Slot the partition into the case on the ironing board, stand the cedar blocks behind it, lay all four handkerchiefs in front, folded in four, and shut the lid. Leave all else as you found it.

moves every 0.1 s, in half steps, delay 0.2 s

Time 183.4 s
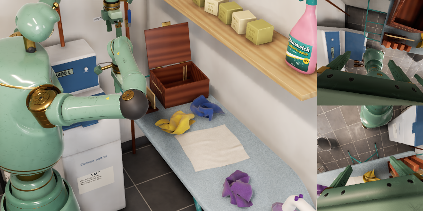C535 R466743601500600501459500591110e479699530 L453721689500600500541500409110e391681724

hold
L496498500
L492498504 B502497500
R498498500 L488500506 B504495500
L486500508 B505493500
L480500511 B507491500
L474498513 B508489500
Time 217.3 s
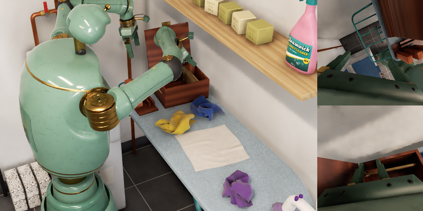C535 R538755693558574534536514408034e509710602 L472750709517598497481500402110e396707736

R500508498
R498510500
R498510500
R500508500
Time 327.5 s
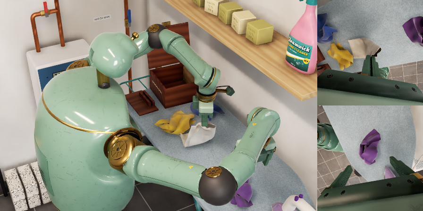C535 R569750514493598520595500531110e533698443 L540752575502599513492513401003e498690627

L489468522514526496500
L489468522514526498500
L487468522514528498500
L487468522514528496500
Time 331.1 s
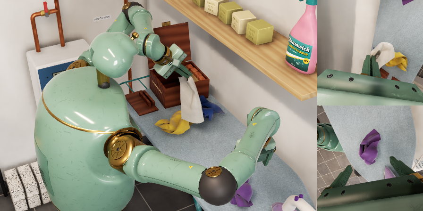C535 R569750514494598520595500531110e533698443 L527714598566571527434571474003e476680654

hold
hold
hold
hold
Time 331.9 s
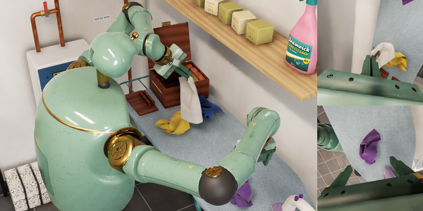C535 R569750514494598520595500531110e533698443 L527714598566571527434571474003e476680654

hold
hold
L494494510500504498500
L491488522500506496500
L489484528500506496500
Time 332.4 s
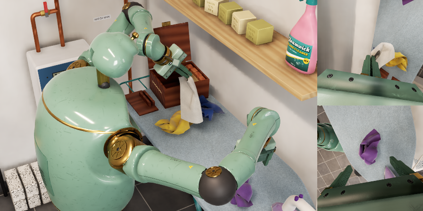C535 R569750514494598520595500531110e533698443 L527714598566571527434571474003e476680654

L487484528500506496500e479522533
L487484530502506496500
L487482532502506496500
L487480536502506496500
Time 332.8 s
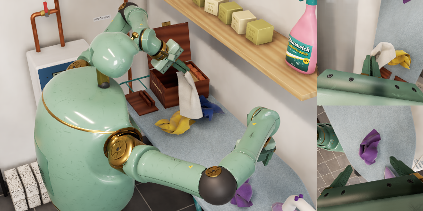C535 R569750514494598520595500531110e533698443 L525712603569569524435572477003e471683660

L485480538502506494500
L483478540502508494500
L483478544502508494500
L483484548500510496500
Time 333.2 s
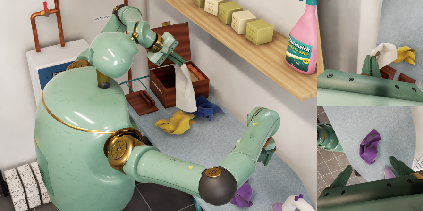C535 R569750514494598520595500531110e533698443 L522708610572566521436575481003e464688667

L483492552500512498500
L481496555502514500500e449558537
Re500500500 L482496559502514500500e445560531
L482496559500516500500
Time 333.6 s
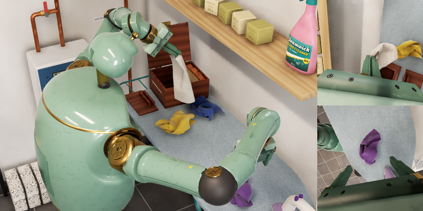C535 R569750514494598520595500531110e533698443 L519705621575564515437577486003e454696675

L480496559500516500500
L480496559500514500500
L482496559502514500500
L482496557502514500500
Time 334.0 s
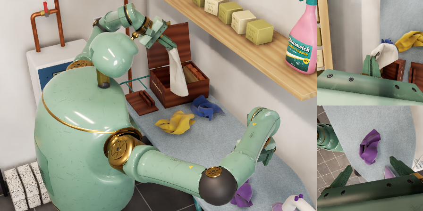C535 R569750514494598520595500531110e533698443 L515704633576564506436577494002e441708681

L479498555500512500500
L479498551500510502500
L481498549502508502500
L481500545502508502500
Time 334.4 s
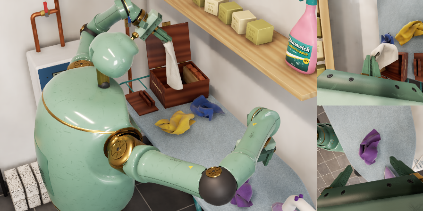C535 R569750514493598520595500531110e533698443 L511704645577564498436577500002e427715683

L481500543500506502500
L483500540500506502500
L485500538500506502500
L487500534500506502500
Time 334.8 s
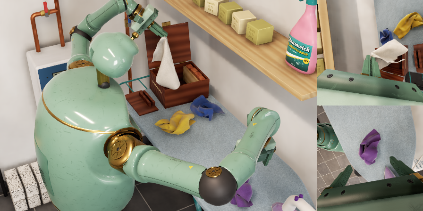C535 R569750514494598520595500531110e533698443 L507704655575565494435576504002e417716682

L487500530500506502500
L487500530
L487500526500504502500
L490500516
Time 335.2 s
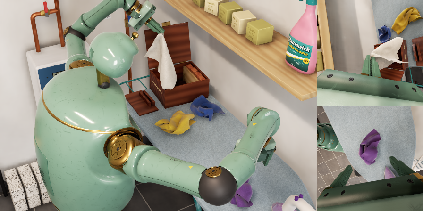C535 R569750514494598520595500531110e533698443 L504704663574566490434575507002e410716681

hold
L500498500
hold
hold
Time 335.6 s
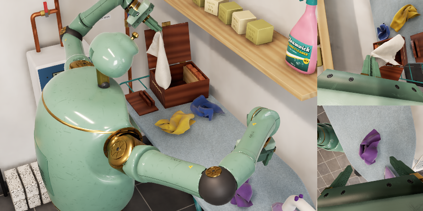C535 R569750514494598520595500531110e533698443 L502704667573567489434574508002e408716680

hold
hold
hold
hold
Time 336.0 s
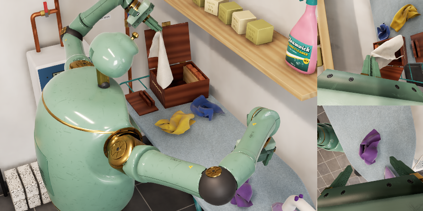C535 R569750514494598520595500531110e533698443 L502704667573567489434574508002e408716680

hold
hold
hold
hold
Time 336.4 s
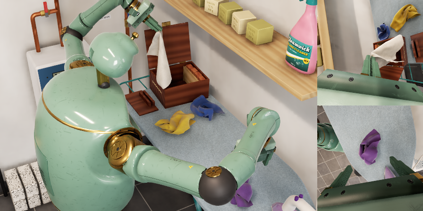C535 R569750514494598520595500531110e533698443 L502704667573567489434574508002e408716680

hold
hold
hold
hold
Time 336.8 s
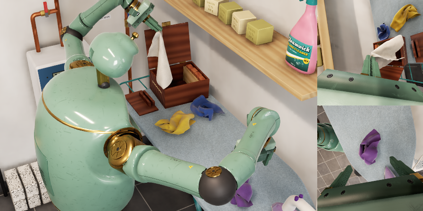C535 R569750514494598520595500531110e533698443 L502704667573567489434574508002e408716680

hold
hold
hold
hold
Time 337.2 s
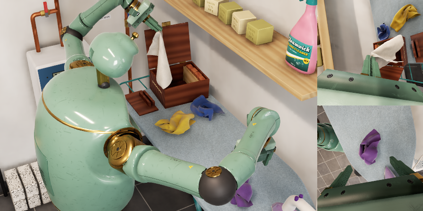C535 R569750514494598520595500531110e533698443 L502704667573567489434574508002e408716680

hold
hold
hold
hold
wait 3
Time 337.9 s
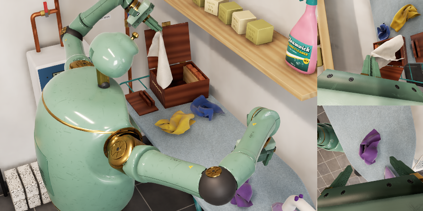C535 R569750514494598520595500531110e533698443 L502704667573567489434574508002e408716680

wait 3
L498492488502498500500
L495486476502494500500
L495484468502490502500
L495482466500490502500
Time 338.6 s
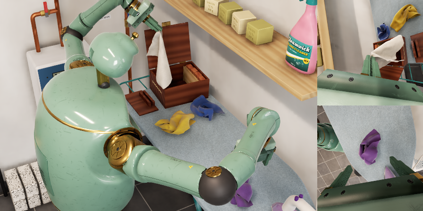C535 R569750514494598520595500531110e533698443 L502703666574567490434574508002e409716680

L495480464500490502500
L495480462500490504500
L499484458502490504500
L505488454502488502500
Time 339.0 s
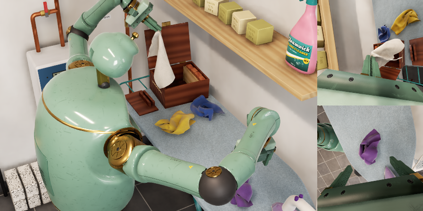C535 R569750514494598520595500531110e533698443 L501700659573568496432573504002e415715682

L511494450500486500500
L515498446498486500500
L516500442498486502500
L516500440498486502500
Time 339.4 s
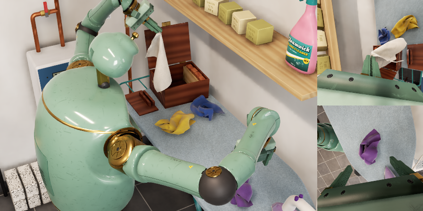C535 R569750514494598520595500531110e533698443 L502697649572569503431572498002e425711683

L518500435500484500500
L518500433500482500500
L518500433498482500500
L520500433498484502500
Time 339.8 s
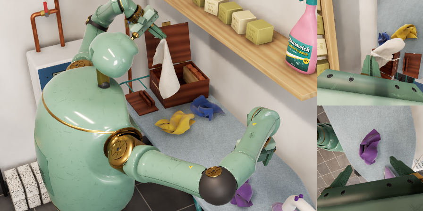C535 R569750514494598520595500531110e533698443 L506697637571570511431572490002e438702681

L522502433498486502500
L526504435498490502500
L526506437498492502500
L526508441498494502500e557466454
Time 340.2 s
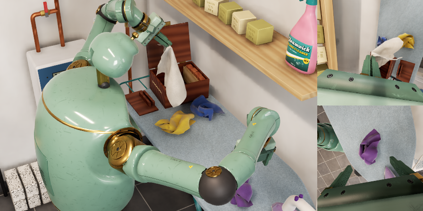C535 R569750514494598520595500531110e533698443 L511697622568571520432571481002e450688673

L526508443498494502500
L525508445498494502500
L523506449
L521506451500496500500
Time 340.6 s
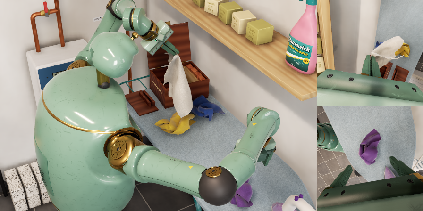C535 R569750514494598520595500531110e533698443 L517699610565572523432569476002e462679664

L519506455498494502500
L519504459
L517504462498496502500e529490463
L515504466e527492463
